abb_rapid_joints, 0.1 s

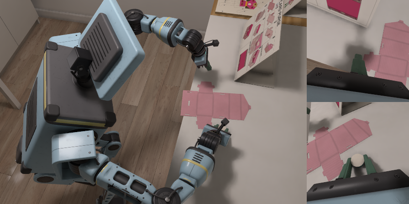R joints 113 45 -92 93 -100 32 1, 656 -139 801, 50 56 -66, 75 -66 0, 35. L joints 120 33 -84 80 -106 73 30, 688 174 855, 40 -12 -91, -32 -95 -1, 0. Torso joints 307. Base. Camera 322 -755 2050, 4 56 -83, 98 -19 -8
T_ROB_R: MoveAbsJ [112.7,44.9,-92.1,93.4,-99.6,32.3,1.4], vmax, fine, tool0;
T_ROB_R: g_MoveTo 34.6;
T_ROB_L: MoveAbsJ [119.9,32.6,-83.8,80.4,-106.5,72.6,30.2], vmax, fine, tool0;
T_ROB_L: g_MoveTo 0.0;
Set_torso [307.3];
Set_base [0.0,0.0,0.0];

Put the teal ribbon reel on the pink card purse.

T_ROB_R: MoveAbsJ [114.0,44.6,-91.6,94.5,-100.3,33.8,3.4], vmax, fine, tool0;
T_ROB_R: g_MoveTo 0.2;
Set_base [0.1,-0.1,0.0];
